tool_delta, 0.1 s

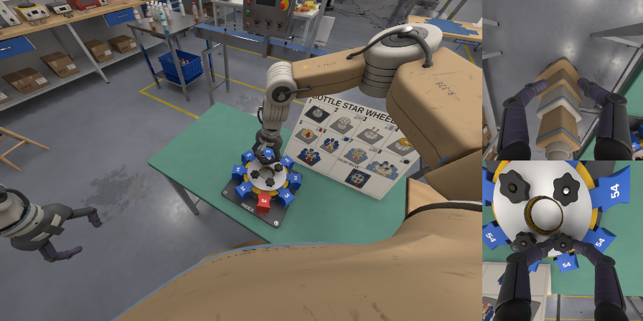R 93 507 365, 0 100 0, -85 0 53, 24, tips 0 -20 145, 0 21 146. L -410 466 84, 0 100 0, 29 0 96, 47, tips 0 32 146, 0 -32 146. Base. Head -17 54. Camera 619, 0 82 58, 100 0 0

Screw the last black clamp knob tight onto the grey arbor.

R500499499500500511491t500499500i500501500 L500500500500500500501t500500500 B500500500 E501500
